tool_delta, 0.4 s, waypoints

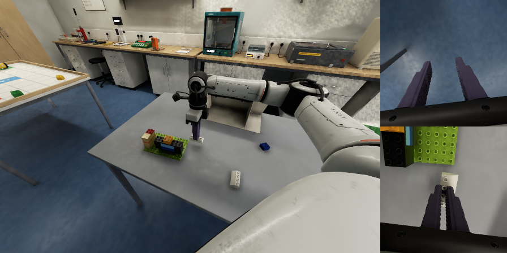R 29 429 420, 0 100 0, 37 0 93, 9. L -590 374 -3, 0 100 0, -62 0 -79, 45. Base. Head -30 41. Camera 496, 0 66 75, 100 0 0

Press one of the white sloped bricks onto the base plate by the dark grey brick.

R571474510500501492491 L500500500500500500500 B500500500 E501500
